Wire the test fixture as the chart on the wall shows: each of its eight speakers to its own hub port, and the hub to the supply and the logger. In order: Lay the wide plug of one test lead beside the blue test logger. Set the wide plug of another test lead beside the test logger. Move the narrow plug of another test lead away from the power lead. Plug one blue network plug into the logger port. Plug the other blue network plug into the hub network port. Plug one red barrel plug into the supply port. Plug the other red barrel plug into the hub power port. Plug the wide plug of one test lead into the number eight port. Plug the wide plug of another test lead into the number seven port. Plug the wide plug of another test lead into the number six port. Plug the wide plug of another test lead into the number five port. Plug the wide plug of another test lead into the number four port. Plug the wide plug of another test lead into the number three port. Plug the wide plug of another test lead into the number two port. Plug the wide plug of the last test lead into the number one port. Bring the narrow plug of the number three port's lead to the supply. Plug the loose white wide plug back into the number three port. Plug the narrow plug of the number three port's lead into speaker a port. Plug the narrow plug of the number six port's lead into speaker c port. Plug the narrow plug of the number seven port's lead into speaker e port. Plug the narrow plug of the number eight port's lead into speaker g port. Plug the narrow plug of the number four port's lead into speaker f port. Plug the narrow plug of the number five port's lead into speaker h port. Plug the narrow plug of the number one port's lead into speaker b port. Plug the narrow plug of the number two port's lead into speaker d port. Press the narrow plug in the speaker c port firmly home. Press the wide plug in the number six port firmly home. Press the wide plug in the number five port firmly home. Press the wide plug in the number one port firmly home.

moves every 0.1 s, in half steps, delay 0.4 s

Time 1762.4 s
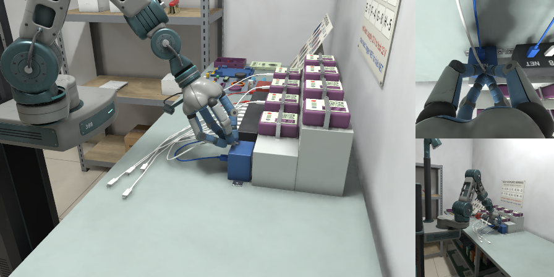C526 R513596450555582481578459548011t500482656i517500656m500512660r495500656e431488457

R490498502t500497504i504500504m500491498r500500502
R495498502m500495498r498500502
Rt500499503i502500503r498500502
R500500500t500504501i498500502
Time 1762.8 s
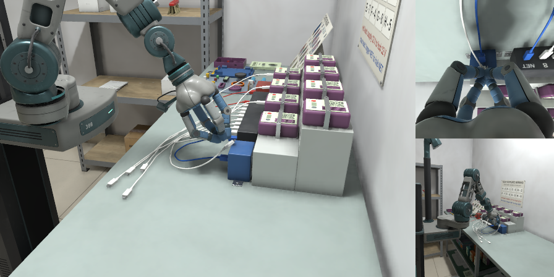C526 R508595452554582481578460548004t500487653i510500653m500511659r497500655e427487456

Rt500505500i496500501
Rt500506499i495500500
Rt500507499i494500500
Rt500504499i499500499m500497497r496500500
